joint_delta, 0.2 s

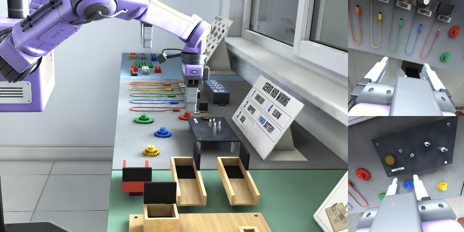R joints 134 31 41 92 -27 -84 69, 538 -198 92, -1 0 -100, -11 -99 0, 40. L joints 170 20 20 105 2 -87 50, 450 206 217, 0 0 -100, 0 -100 0, 94. Torso joints 555. Base. Camera 283 -1364 419, 17 94 -29, 99 -16 4

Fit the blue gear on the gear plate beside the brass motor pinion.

R555547479644451548537500 L500500500500499500500500 B500500500
